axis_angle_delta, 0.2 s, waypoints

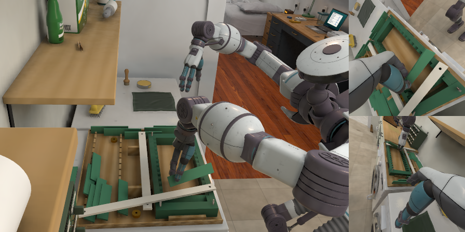R 561 -397 194, 0 0 -100, 58 82 0, 119, tips 21 -14 152, 34 130 154, 9 130 155. L 693 145 89, 24 47 -85, 1 87 49, 0, tips 22 -47 153, 30 -67 154, 6 -67 154. Base. Camera 873 1059 825, -14 -87 -48, -99 12 7

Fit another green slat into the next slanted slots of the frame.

right position: 0.0 0.0 0.0; thumb: 0.0 0.0 0.0; index: 0.0 0.0 0.0
left position: 0.3 -0.3 0.4; rotation: 0.23 -0.69 -0.69 2.2; gripper: 0.0; thumb: -0.3 -2.2 -0.8; index: 0.0 1.5 -0.6; middle: 0.0 0.8 -0.4
base: 0.0 0.0 0.0
